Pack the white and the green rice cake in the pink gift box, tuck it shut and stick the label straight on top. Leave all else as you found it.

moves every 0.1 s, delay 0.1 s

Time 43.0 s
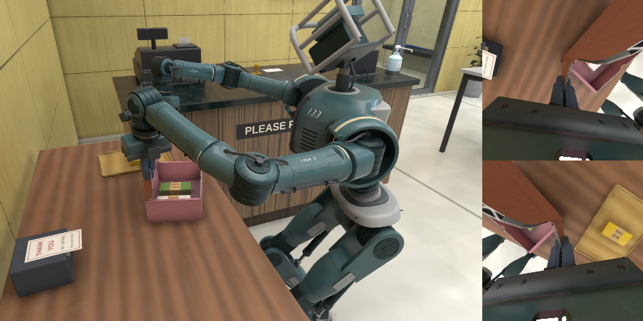C527 R432613512489598481412500548002e489578573 L440614440487598516577500563002e506585393

R505500496501518500500 L504500505501481499500
R505500496501518500500e501492499 L504500505501482499500
R505501495500519500500 L503500505500482500500
R504501495500519500500 L503500506500482500500
R504500495501518499500 L503500506500482499500
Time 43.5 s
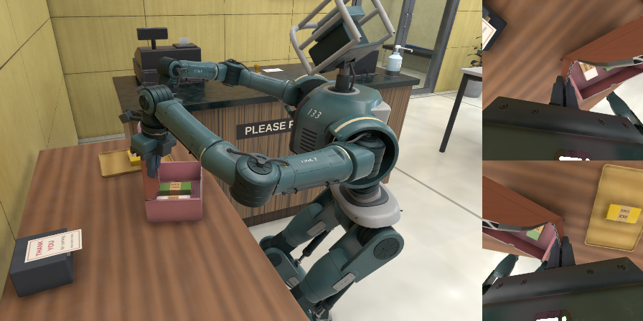C527 R435613509484598486434500575002e490576574 L442614443482598510551500586002e506585392

R503500495501518499500 L503500506500482499500
R504501494501518500500 L503500506500482500500
R504501494501518501500 L503501507501482501500
R504501494500518502500 L503501507501482502500
R504501494500517502500 L503501507500483502500
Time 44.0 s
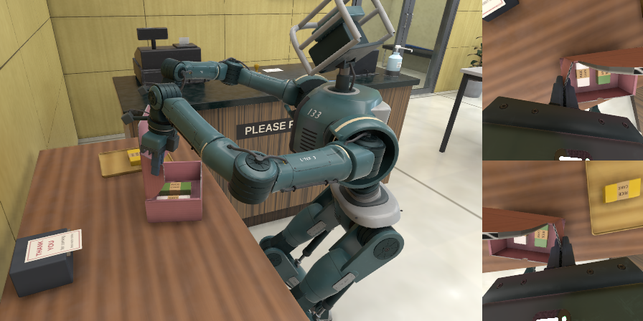C527 R437613506479597492463500593002e490574572 L444614446478597504519500598002e505585394

R505502494500517503500 L503501507501483503500
R505502494499517504500 L504502507501483504500
R506503495499516506500 L506503507501484506500
R507505495499515508500 L507504506501485509500
R509506496498512511500 L508506505501488511500
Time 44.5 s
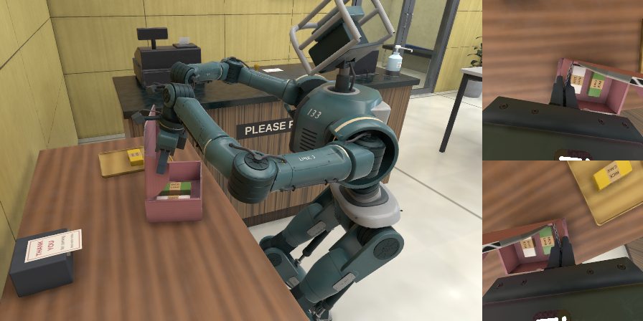C527 R440614504468595497493501600002e490573572 L446616450468595496488500599002e505585393

R510508498498509513500 L509508504501491514500
R510510499498506515500 L510509503500494515500
R511511500499503516500 L510511502499497516500
R511512501500501517500 L511512502499499517500
R511513502500500518500 L511513501498501517500
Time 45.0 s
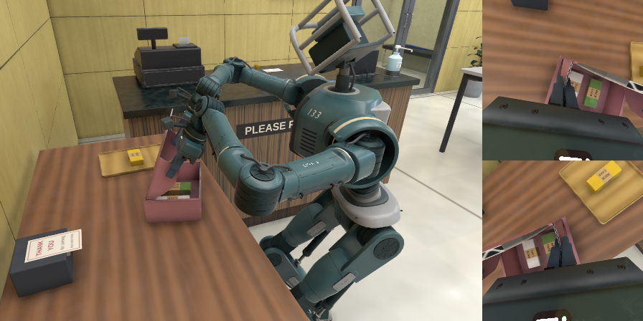C527 R446619503441581497502506600002e492575578 L451620451441580491479495598002e509589387

R509514502501499517500 L510514500497502517500
R508513502501498517500 L509514500497502516500
R507512502501498515500e499508500 L507513500498502515500
R505511501501499513500e498505499 L506511500498502512500
R504507500501499509500e498504498 L504508500498501508500
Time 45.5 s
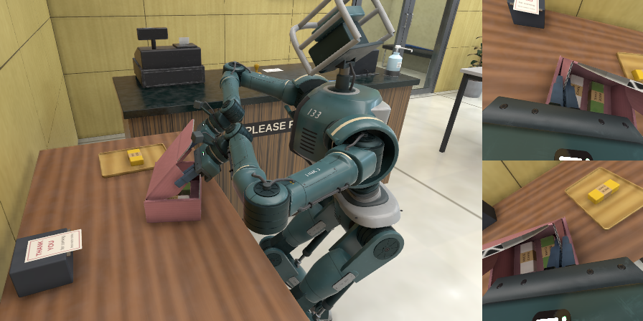C527 R450625504419559494498506600002e492579580 L456627451419558490484495599002e512596383

R502504500501499505500 L503505500499501505500
R501502500501500502500
L501501501
hold
hold
R500500500501500500528
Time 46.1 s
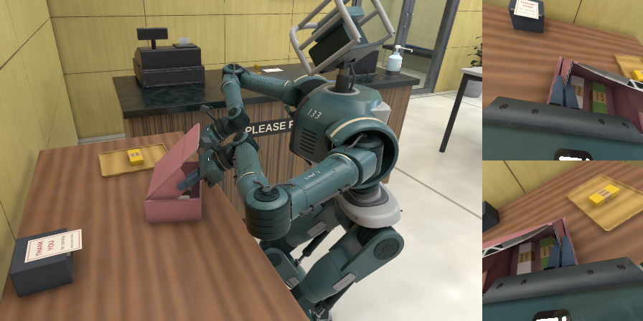C527 R451626504416554494496506600002e492580580 L457628451417554490485495599002e513598383

hold
hold
hold
R499500500
hold
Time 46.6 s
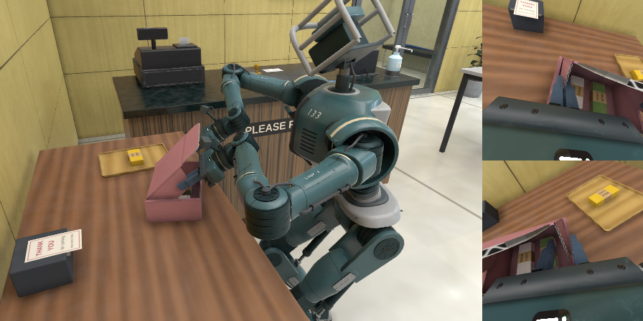C527 R451626504416554494496505600030e492580580 L457628451417554490485495599002e512598383

R501499501
R505497501501499500500
R510493502503498501500
R517489503505496501500
R520485503507493501500
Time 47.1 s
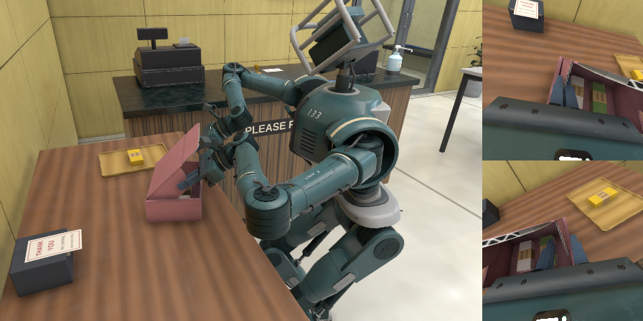C527 R455624505416554494493501600030e493578581 L457628451417555490485495599002e512598383

R521482500510491501500
R520481497513490500500
R517481494514489499500
R514482492515489499500e503476492
R512483491515488500500e504475491
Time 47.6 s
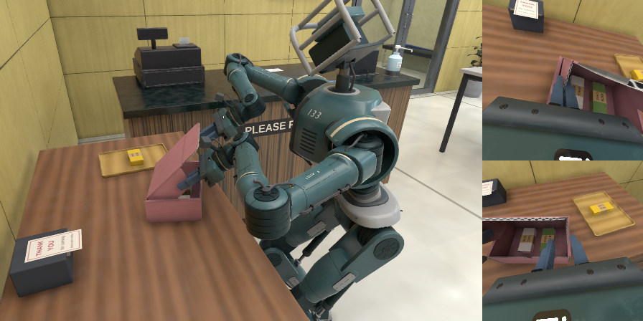C527 R465614503418556491474478594030e495568580 L457628451417555490485495599002e512598383

R511484491515488500500
R510486491515489499500
R508487491515489499500
R507488492515488499500
R507489492515488499500
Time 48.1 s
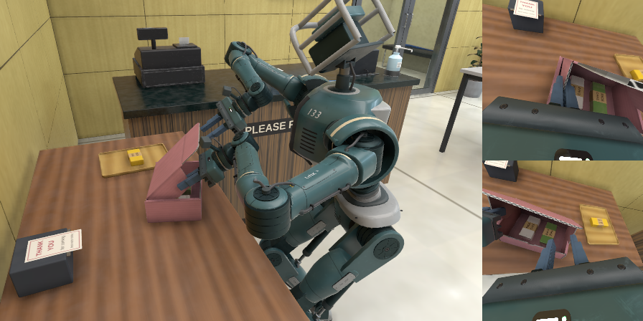C527 R471606498420559489455454576030e497558575 L457628451417555490485495599002e512597383

R507489492515488499500
R507489492515488499500
R507490492515489499500
R506490491515489499500
R503491491515488500500
